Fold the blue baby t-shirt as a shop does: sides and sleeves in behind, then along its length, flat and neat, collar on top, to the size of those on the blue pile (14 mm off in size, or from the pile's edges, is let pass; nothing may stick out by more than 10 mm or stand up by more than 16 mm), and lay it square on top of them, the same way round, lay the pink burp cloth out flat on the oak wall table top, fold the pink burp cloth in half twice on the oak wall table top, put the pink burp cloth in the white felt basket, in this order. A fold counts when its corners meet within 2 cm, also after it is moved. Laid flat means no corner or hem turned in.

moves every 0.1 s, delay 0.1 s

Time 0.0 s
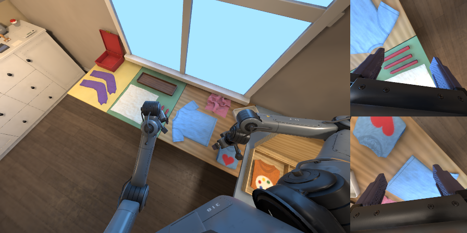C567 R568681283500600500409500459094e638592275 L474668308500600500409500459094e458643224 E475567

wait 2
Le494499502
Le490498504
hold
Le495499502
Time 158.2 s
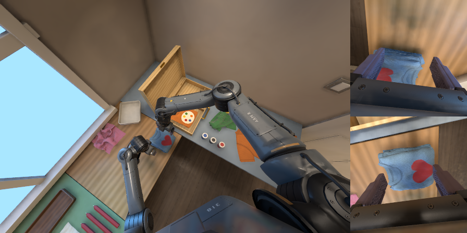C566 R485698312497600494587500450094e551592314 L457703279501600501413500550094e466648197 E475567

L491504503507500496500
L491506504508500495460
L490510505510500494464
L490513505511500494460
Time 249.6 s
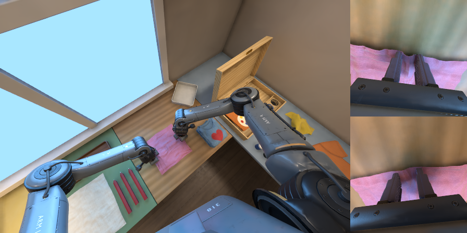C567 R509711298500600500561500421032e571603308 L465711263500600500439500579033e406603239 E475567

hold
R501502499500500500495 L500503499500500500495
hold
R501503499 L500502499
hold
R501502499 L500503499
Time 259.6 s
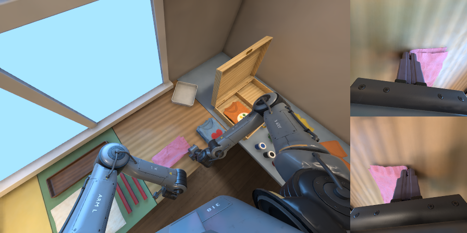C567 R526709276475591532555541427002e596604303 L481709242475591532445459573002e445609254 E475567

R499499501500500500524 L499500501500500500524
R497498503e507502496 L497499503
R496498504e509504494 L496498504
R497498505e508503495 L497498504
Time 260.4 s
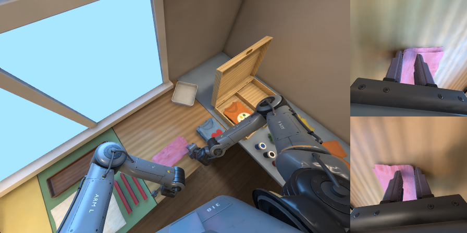C567 R524708278475591532555541427026e600605300 L480707244475591532445459573026e444608254 E475567

R507494492499500499500e513501493 L507493492499500499500e511493506
R505491494498500498500e514501492 L505490495498500498500e503490507
R500487497496500498500 L501486498496500497500e496481509
R499484498495500497500 L500482499494500496500e490473511
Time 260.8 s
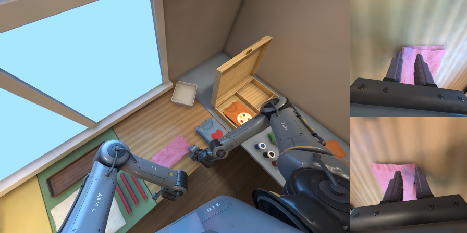C567 R526704274477593530556538426026e606606297 L482704240477593530444462574026e446602257 E475567

R500484501494500495500 L500483501493500495500e482475507
R499486502494500495497 L498487502493500495496e472481502
R496488506493500494500 L493489507493500495500e465481498
R493491511493500494500 L490491513493500494494e460478495
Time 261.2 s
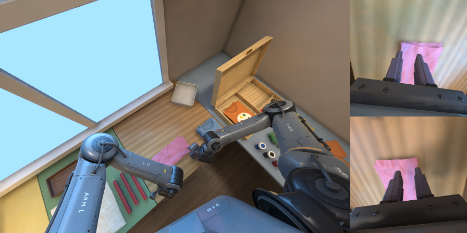C567 R525695278482596521559528424026e601606302 L480695244484597520441474577026e434591262 E475567

R489493518493500494500 L487493519493500494500e458480491
R486494519493500494496 L486495521493500494500e460482488
R486496518494500494500 L486497520493500495500
R487499517494500495500 L487500518494500496496
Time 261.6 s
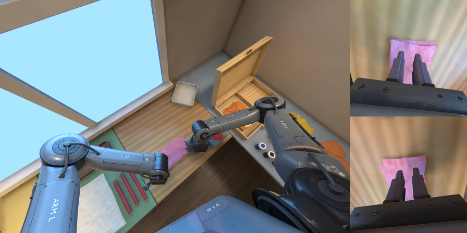C567 R522694281490599512560516422019e595607302 L477694248491599511440486579020e421586256 E475567

R489502516495500496500e480491511 L488503516496500496500
R490504515496500497496e479487512 L489505515497500497500
R490506513496500497500e483492508 L489506515497499498500
R492507512497500497500 L491507514497499498500
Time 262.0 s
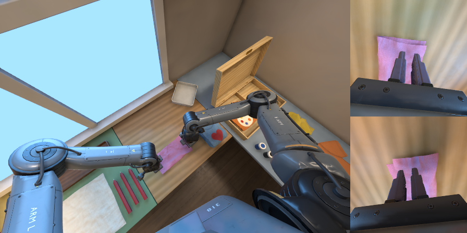C567 R516695289497600504561505421015e584603307 L471696257497600503440496580016e412583251 E475567

R493508510498500498500 L492507511498500498500
R494507508498500499500 L494506509498500498497
L496504505499500499500
hold
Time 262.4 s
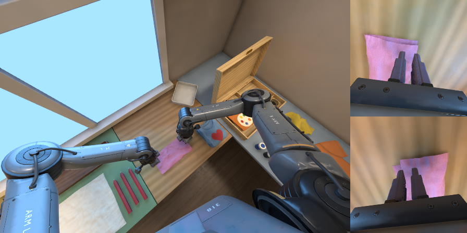C567 R513698293500600500561500420015e581603307 L467699261500600500439500579016e410583250 E475567

R500500500
hold
R500500500
hold
hold
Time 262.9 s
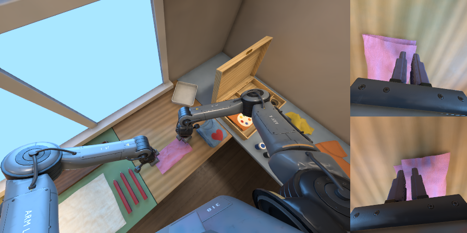C567 R513698293500600500561500420015e581603307 L467699261500600500439500579013e410583250 E475567

hold
R500504500 L500504500
R501509500 L501508500
R501512500 L501512499e500512497
R501514500 L500514499e498519493
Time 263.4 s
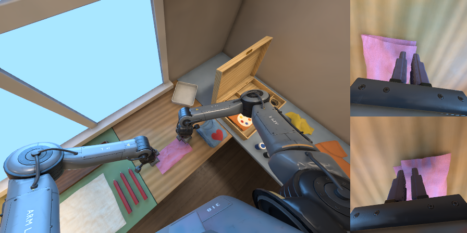C567 R514700293500600500561500420015e581604307 L467700261500600500439500579013e410585250 E475567

R501515499 L499514499
R501514500 L500514499
R501512501500500500500 L501512499
R501510500 L500509500
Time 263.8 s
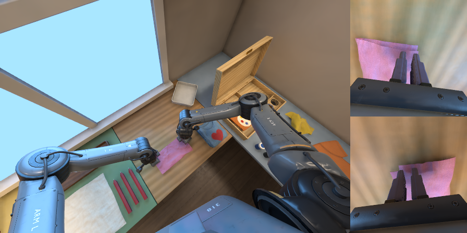C567 R514707293500600500561500420015e580608305 L467707261500600500439500579013e410592248 E475567

L500505500
R500501500 L500502500
R500500501
hold
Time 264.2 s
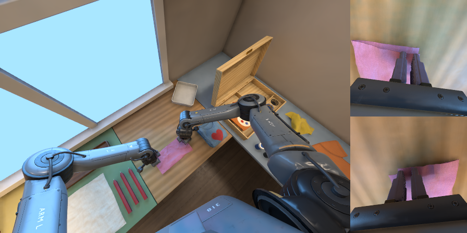C567 R514709293500600500561500421015e580608305 L468709261500600500439500579013e411593248 E475567

hold
R500501500
R500502500 L500500500
L500501500
R500502500
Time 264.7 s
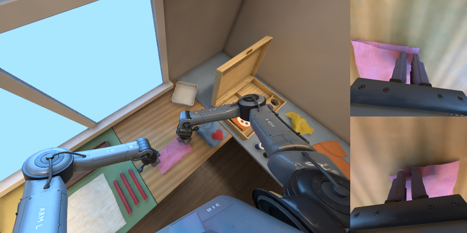C567 R514710293500600500561500420015e580608305 L468709261500600500439500579013e411593248 E475567

R500502500
R500502500
R498501501500500500497
R496501502500500500509 L499500499
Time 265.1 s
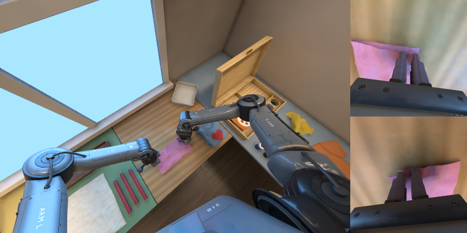C567 R514710293500600500561500421015e580609304 L467709261500600500439500579013e411593247 E475567

R494501503 L498501498
R493501503 L497501498
R493501503 L498500498
R493501503 L498500498
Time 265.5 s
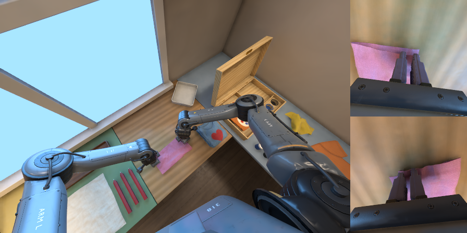C567 R512711294500600500561500421012e578609305 L467710260500600500439500579013e410593247 E475567

R493501503 L498501498
R493501503 L498501498
R494501503 L498501498
R495501502
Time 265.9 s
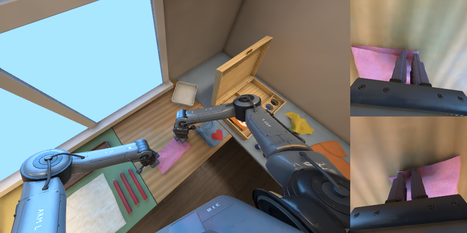C567 R509711295500600500561500421014e575609305 L466710259500600500439500579013e409593246 E475567

R497501501 L499501499
hold
hold
hold
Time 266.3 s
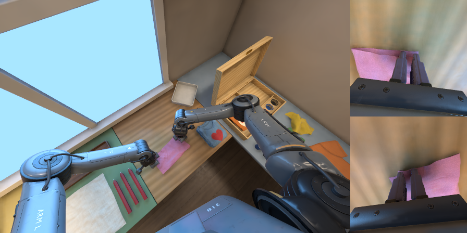C567 R508711296500600500561500421014e574609305 L466710259500600500439500580013e409594246 E475567

R500497500 L499495500
R500493501 L498491499
R502492502 L497492498
R504493502 L496494496
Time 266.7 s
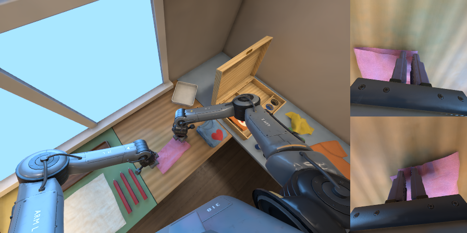C567 R508709296500600500561500421014e575609305 L465708259500600500439500579013e408592246 E475567

R507496504 L493497492e490502491
R508499507 L490500490e486507485
R507502506 L491503491e489506488
R505505504 L495505495e495504494
